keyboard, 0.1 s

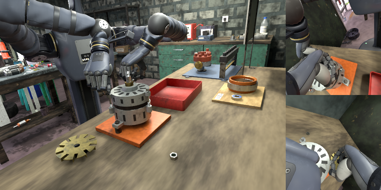R -134 202 541, 0 100 -1, -2 -1 -100, 1, tips 17 35 107, 18 59 108, 6 43 74, -10 40 66, -21 39 59. L -54 202 641, -1 100 0, 97 1 23, 0, tips 17 -36 106, 18 -59 108, 6 -43 74, -10 -40 66, -22 -39 60. Camera 345, -3 37 93, 100 9 0

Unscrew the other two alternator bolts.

R> s1 q10 thumb 0 -2 0 L> q10 x1 thumb 0 1 0
